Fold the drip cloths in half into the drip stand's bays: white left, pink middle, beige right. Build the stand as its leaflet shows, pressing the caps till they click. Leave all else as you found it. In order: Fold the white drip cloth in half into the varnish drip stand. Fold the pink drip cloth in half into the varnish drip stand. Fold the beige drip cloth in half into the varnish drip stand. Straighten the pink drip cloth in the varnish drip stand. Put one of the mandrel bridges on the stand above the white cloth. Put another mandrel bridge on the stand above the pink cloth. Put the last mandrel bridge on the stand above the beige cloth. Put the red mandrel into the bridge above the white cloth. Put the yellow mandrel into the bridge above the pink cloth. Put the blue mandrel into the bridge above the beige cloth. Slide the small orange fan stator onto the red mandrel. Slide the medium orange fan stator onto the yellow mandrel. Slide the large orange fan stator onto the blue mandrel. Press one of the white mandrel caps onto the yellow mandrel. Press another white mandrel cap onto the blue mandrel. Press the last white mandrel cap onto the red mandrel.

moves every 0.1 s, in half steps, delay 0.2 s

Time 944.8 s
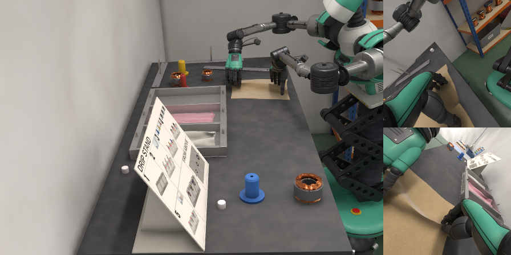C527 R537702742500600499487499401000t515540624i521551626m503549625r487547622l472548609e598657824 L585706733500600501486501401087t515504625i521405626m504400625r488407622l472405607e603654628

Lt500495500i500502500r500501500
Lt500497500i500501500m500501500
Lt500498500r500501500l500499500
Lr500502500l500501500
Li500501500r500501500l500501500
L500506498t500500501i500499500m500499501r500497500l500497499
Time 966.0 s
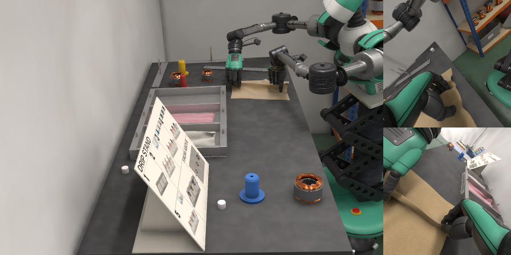C527 R537702742500600499487499401000t515540624i521551626m503549625r487547622l472548609e598657824 L584705734500600501486501401041t515481625i521425626m504425625r488425622l472423609e602655630

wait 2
L501508498t500497500i500502500m500501500r500505500l500505500
L501508496t501491499i500505500m500502500r500506500l500506500
L500510494t501482496i500510498m500505499
L500510494500500500500t502472492i500516496m500507498l500503500
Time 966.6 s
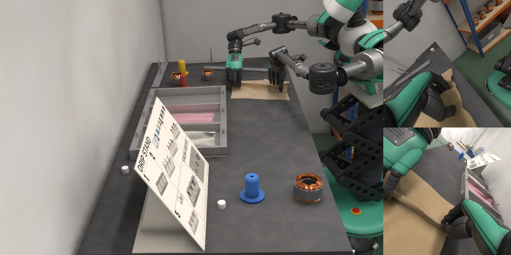C527 R537702742500600499487499401000t515540624i521551626m503549625r487547622l472548609e598657824 L584706734500600501486501401040t515480624i521425626m504426625r488428622l472426609e602655630

L500508492t502475491i500519495m500508497r500503500l500503500
L499508490t501487496i499516497m500506499r500504500l500504500
L500506492t500502502i500506500r500505500l501504500
L500506492t498527508i500492503m500497503r500498500l501498500
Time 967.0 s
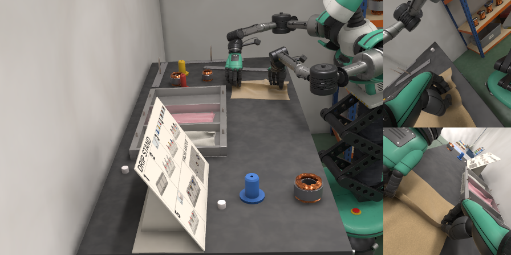C527 R537702742500600499487499401000t515540624i521551626m503549625r487547622l472548609e598657824 L584706733500600502486502401001t517452617i521438623m504434623r488433622l472431609e602656629

L499508490t498518507i500494502m500496502r500500499l501500500
L499510490t499514504i500496502m500498502r500498500l500498500
Lt499503501i500498501r500503500l500503500
L500510492t500498500i500501500m500502500r500504500l500504500
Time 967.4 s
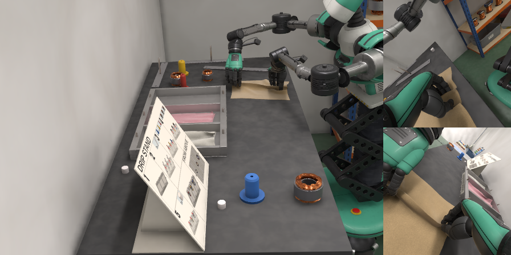C527 R537702742500600499487499401000t515540624i521551626m503549625r487547622l472548609e598657824 L584706732500600502486502401018t516466623i521434625m504432625r488433621l473431609e603656628

Lt500493498i500504499m500504499r500505500l500505500
Lm500504499
L499510494t500497499i500504499
hold
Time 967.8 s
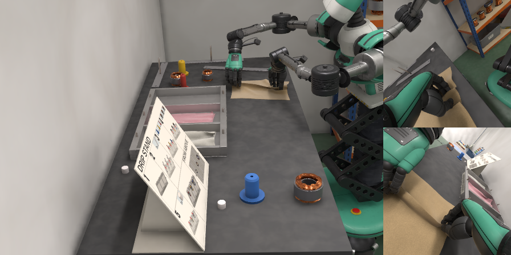C527 R537702742500600499487499401000t515540624i521551626m503549625r487547622l472548609e598657824 L584706732500600502486502401014t516462622i521434625m504433625r488438622l473436609e603656627

Lt500502501i500503500
hold
L499510494498500500500t500503501i500503500m501500500
Lt500503501r500501500
Lt500503501i500503500l500501500
